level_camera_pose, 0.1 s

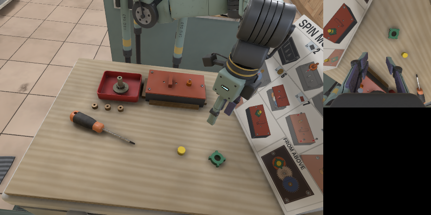R 178 401 317, 0 100 1, -71 1 -71, 48. Base. Camera 516, 5 78 63, 100 -7 0
R544600329500600501429501429048 B500500500

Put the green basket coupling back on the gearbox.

R545605316500600500426500432048
